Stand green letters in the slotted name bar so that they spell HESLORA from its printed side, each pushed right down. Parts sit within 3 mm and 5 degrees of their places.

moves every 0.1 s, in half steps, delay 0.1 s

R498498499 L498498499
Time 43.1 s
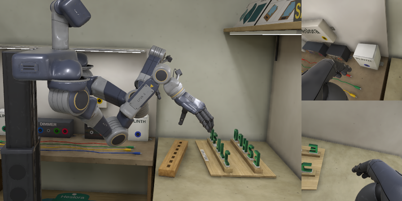C511 R545582571512595529592500461096t515488623i521606624m504606625r487607622l472604602e466593578 L502576673521598499568485428096t515512623i521394624m504394625r487393622l472396602e488569595

hold
R500496496
R506494489500502496500
R512488486499502493500e516504488
R518484480498502492500e523504483
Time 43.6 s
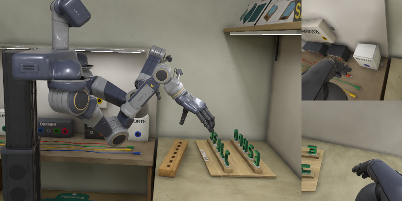C511 R546581570515595528592498460096t515488623i521606624m504606625r487607622l472604602e467594577 L502576673521598499568485428096t515512623i521394624m504394625r487393622l472396602e488569595

R522480473498504492500e527502480
R525476468497504489500e529502477
R528474465498504487500e534504471 L496500498
R531470460497504485500e536506467
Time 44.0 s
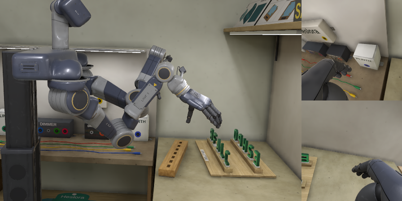C511 R553576563523594526590490458096t515488623i521606624m504606625r487607622l472604602e474594572 L502576673521598499568485428096t515512623i521394624m504394625r487393622l472396602e488569595

R533468452495506484500e537506461
R533466448494506483500e538506455
R534464443491506484500e540506449
R534464439489506483500e541506443
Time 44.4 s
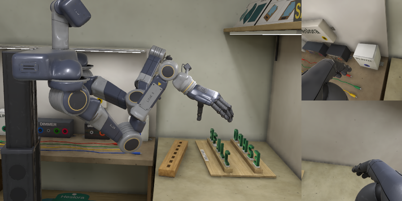C511 R561569552535592519586477455096t515488623i521606624m504606625r487607622l472604602e482595562 L502576673521598499568485428096t515512623i521394624m504394625r487393622l472396602e488569595

R534466434489506483500e539508437
R533468431489506483500e536508431
R531468428486506483500e532506424
R527472426485506485500e528506420
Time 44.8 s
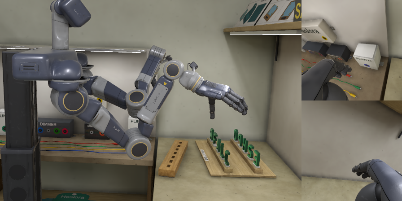C511 R569562537547588509580462454096t515488623i521606624m504606625r487607622l472604602e490597547 L502576673521598499568485428096t515512623i521394624m504394625r487393622l472396602e488569595

R523476426487506486500e522508414
R519476428487504486500e515506410
R515476431489502487500e510504407
R510476437492500486500e504504406
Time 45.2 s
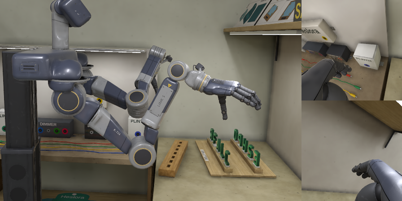C511 R575556521556583499574450456096t515488623i521606624m504606625r487607622l472604602e494598528 L502576673521598499568485428096t515512623i521394624m504394625r487393622l472396602e488569595

R505478446494496485500e495504406
R501478457497492485500e487502404
R495480468501488485500e480500404
R487486477505486487500e473500408
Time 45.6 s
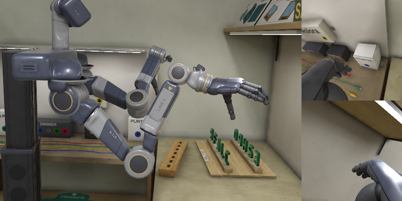C511 R576552511564577500571441461096t515488623i521606624m504606625r487607622l472604602e492598507 L502576673521598499568485428096t515512623i521394624m504394625r487393622l472396602e488569595

R483494481508486490500e465496410
R480500482510488494500e461492413
R475508479513492498500e457488417
R472516473516496504500e454482418
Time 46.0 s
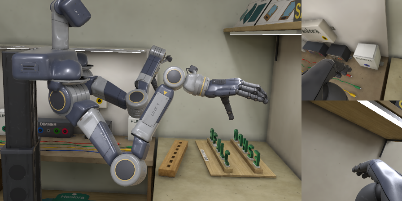C511 R572552507567573511571440463096t515488623i521606624m504606625r487607622l472604602e483597487 L502576673521598499568485428096t515512623i521394624m504394625r487393622l472396602e488569595

R471522466518502508500e450476420
R469528456521510512500e447470423
R466534449521516516500e444466428
R463538443520520518500e443462434
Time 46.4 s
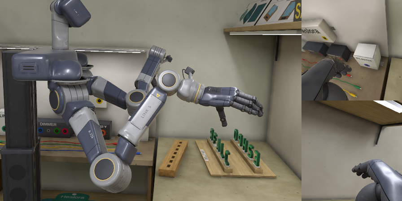C511 R566559497562576518573453450096t515488623i521606624m504606625r487607622l472604602e471591470 L502576673521598499568485428096t515512623i521394624m504394625r487393622l472396602e488569595

R459540437520524518500e439462441
R456544435520526518500e438462447
R453548436520528518500e435460453
R452548437520530518500e439464462
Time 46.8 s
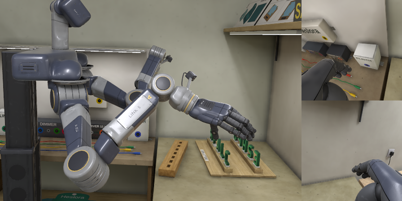C511 R557569483555581519566472430096t515488623i521606624m504606625r487607622l472604602e457583458 L502576673521598499568485428096t515512623i521394624m504394625r487393622l472396602e488569595

R450546441518530517500e443466471
R450544445515528515500e445470476
R451540448513526514500e449472481
R453538453511526513500e454472484
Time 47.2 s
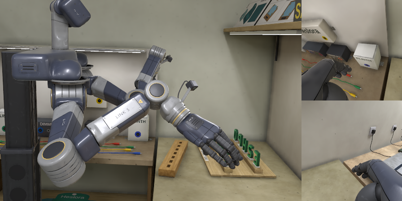C511 R547579472550584518553486416096t515488623i521606624m504606625r487607622l472604602e447578454 L502576673521598499568485428096t515512623i521394624m504394625r487393622l472396602e488569595

R456532460510524510500e460476490
R460526469509520509500e465484492
R466522475508516507500e475484495
R474516481506512506500e480488496
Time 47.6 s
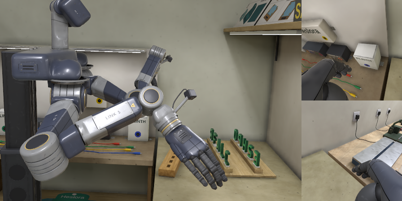C511 R538587462547587517537498407096t515488623i521606624m504606625r487607622l472604602e435573451 L502576673521598499568485428096t515512623i521394624m504394625r487393622l472396602e488569595

R481510489504508505500e486492497
R489504496
hold
hold
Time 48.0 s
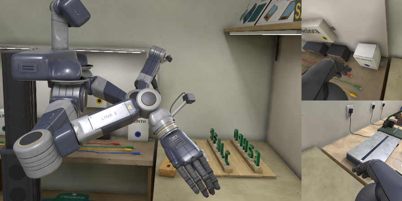C511 R535588460545587517534500406096t515488623i521606624m504606625r487607622l472604602e433572451 L502576673521598499568485428096t515512623i521394624m504394625r487393622l472396602e488569595

hold
hold
hold
R495496504
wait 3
R497498501 L497498496502506501500e495496488
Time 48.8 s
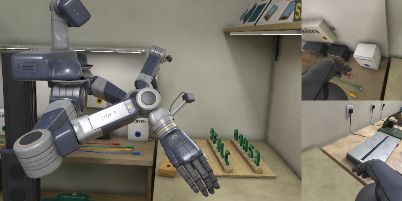C511 R535588461545587517534500406096t515488623i521606624m504606625r487607622l472604602e433571451 L502576673521598499568485428096t515512623i521394624m504394625r487393622l472396602e488569595

L497496489505514503500e486498472
L495494479508524507500e477496458
L496494475510530508500e470492447
L494494474511530506500e465494444
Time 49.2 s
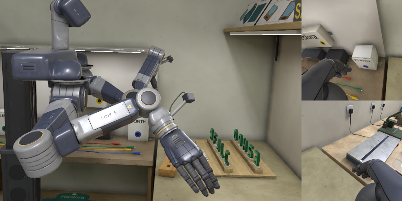C511 R535588461545587517534500406096t515488623i521606624m504606625r487607622l472604602e433572451 L502575669517598502555492417096t515512623i521394624m504394625r487393622l472396602e483568587

L495494472512532507500e462506452
L495494472512532507500e462520461
L494494474513532505500e460524464
L495494472512532502500
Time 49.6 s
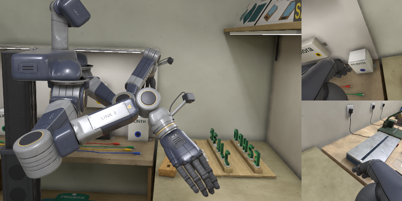C511 R535588461545587517534500406096t515488623i521606624m504606625r487607622l472604602e433571451 L501574663514599506537501407096t515512623i521394624m504394625r487393622l472396602e477569579

L493494471512532502500
L493494471514532503500
L493494471514532503500
L493494471513532501500
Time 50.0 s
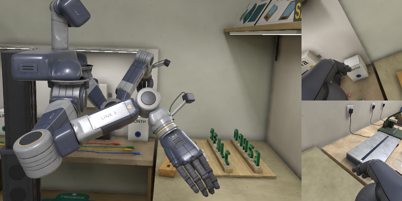C511 R535588461545587517534500406096t515488623i521606624m504606625r487607622l472604602e433571451 L500572656515598514510513401096t515512623i521394624m504394625r487393622l472396602e465577571

L492494473512532500500
L492494473513534498500e452522480
L494494474513532498500e450522479
L492494473513532498500
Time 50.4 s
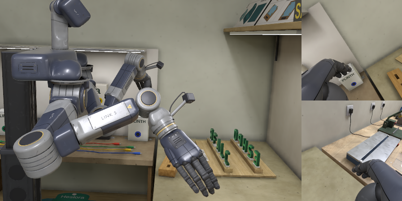C511 R535588461545587517534500406096t515488623i521606624m504606625r487607622l472604602e433571451 L499571650519596519488521403096t515512623i521394624m504394625r487393622l472396602e458581568

L492494473513532498500
L492494473512532495500
L493496476512530495500
L493496480509524496500
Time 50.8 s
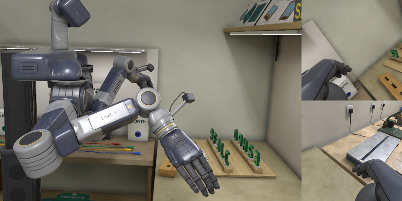C511 R535588461545587517534500406096t515488623i521606624m504606625r487607622l472604602e433571451 L499570644528593523464533413096t515512623i521394624m504394625r487393622l472396602e445588566

L494496485506518497500
hold
L497500501
hold
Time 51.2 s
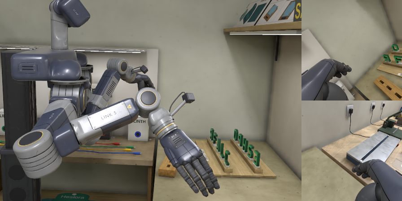C511 R535588461545587517534500406096t515488623i521606624m504606625r487607622l472604602e433571451 L498570641531592524457536417096t515512623i521394624m504394625r487393622l472396602e442590566

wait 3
L496498503
L495498504
hold
L496500503
hold
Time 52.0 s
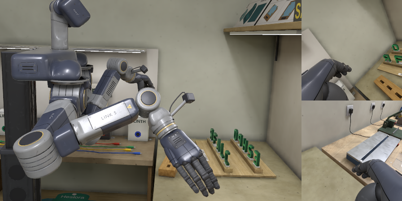C511 R535588461545587517534500406096t515488623i521606624m504606625r487607622l472604602e433571451 L498569642531592523457536417096t515512623i521394624m504394625r487393622l472396602e442589566

hold
B500500502
B501499508
B502498517
B503497526
B503496534
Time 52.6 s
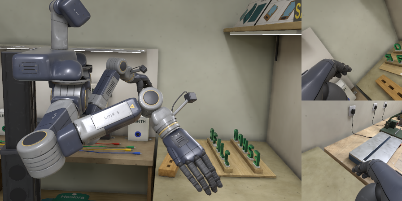C511 R538588463545587518536500407096t515488623i521606624m504606625r487607622l472604602e437571451 L496569643530592524460536416096t515512623i521394624m504394625r487393622l472396602e442590566

B504495542
B505494550
B506494556
B506493562
